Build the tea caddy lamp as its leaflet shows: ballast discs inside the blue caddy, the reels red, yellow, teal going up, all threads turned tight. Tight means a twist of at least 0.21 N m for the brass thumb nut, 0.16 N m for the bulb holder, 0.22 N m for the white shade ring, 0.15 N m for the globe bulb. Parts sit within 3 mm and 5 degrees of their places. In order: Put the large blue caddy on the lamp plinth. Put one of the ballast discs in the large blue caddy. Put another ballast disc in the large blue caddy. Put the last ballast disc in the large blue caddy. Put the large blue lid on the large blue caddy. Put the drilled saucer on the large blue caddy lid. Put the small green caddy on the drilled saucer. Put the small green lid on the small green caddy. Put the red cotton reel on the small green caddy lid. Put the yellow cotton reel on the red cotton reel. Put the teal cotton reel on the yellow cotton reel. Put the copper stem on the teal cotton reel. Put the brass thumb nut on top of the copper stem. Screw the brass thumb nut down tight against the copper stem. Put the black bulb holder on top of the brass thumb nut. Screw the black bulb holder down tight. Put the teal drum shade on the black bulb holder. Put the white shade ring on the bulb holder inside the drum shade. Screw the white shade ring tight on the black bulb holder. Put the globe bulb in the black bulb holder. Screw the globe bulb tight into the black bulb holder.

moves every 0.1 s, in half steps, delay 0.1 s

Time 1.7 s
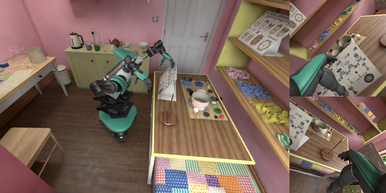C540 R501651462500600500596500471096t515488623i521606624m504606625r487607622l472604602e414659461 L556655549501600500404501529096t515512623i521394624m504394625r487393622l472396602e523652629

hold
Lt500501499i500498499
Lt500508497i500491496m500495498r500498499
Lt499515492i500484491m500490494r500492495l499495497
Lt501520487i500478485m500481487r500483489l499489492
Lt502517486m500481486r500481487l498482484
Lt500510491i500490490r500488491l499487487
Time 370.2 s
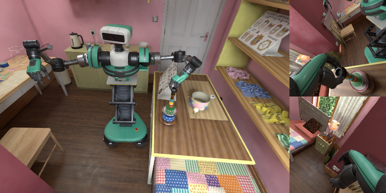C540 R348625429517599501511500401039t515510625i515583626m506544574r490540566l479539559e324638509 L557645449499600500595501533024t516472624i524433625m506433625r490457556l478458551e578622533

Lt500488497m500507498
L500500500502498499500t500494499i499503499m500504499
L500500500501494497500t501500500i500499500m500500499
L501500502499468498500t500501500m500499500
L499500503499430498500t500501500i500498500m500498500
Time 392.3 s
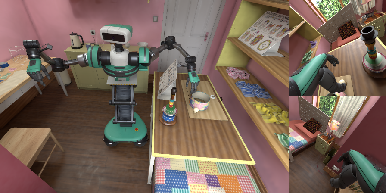C540 R348625429517599501511499401039t515510625i515583626m506544574r490540566l479539559e324638509 L594661467500600500472500596066t515494624i523413625m506413625r490459566l478461559e561606570

L606554547500478500500
L607552549502480499500
L606552551501480497500
L602554556501480497500
L595560560501476497500
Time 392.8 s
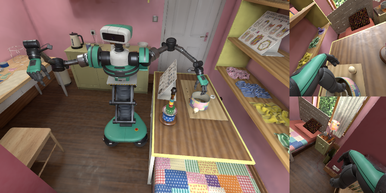C540 R349625429517599501511499401039t515510625i515583626m506544574r490540566l479539559e324638509 L621675480500600500454500589066t515494624i523413625m506413625r490459566l478461559e562610569

L584568566500470500500
L570574564500466500500
L551574559499468498500
L531568544501472497500
L518556529501480497500
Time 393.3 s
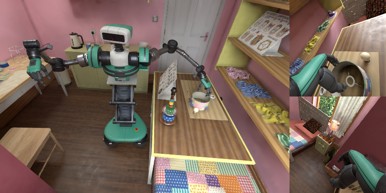C540 R349625429517599501511499401039t515510625i515583626m506544574r490540566l479539559e324638509 L638692495499600500434500575066t515494624i523413625m506413625r490459566l478461559e565614568

L508540514
L503520505500496500500
L501506502
hold
hold
L499498498502490499500t500499500i500501500m500501500
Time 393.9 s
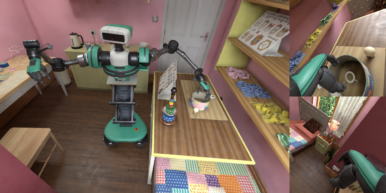C540 R349625429517599501511499401039t515510625i515583626m506544574r490540566l479539559e324638509 L640699498499600500428499570066t515494624i523413625m506413625r490459566l478461559e566614566

L499496498502478499500
L498496496499470498500
L496498497499466498500
L496500500500470500500
L497500499500478500500
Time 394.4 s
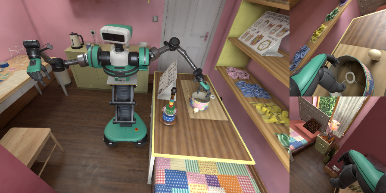C540 R349625429517599501511499401039t515510625i515583626m506544574r490540566l479539559e324638509 L639699498500600501417500556064t515493624i523414625m506414625r490459566l478461559e567605560

L500498500498488501500
hold
hold
L500500500
hold
